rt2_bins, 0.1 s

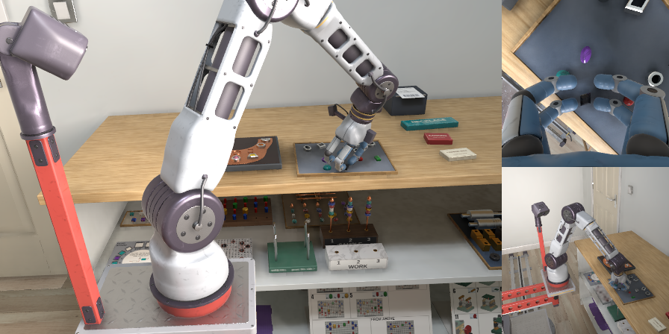R 646 -369 17, 24 24 -94, 70 -71 0, 21, tips 18 -18 131, 18 19 130, -18 19 131, -18 -19 131. Base. Camera -352 -149 518, 89 2 -45, -1 -100 -5

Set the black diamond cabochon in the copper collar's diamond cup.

0 128 128 128 128 128 128 223 128 121 127 128 133 127 128 132 127 128 124 127 128 128 128
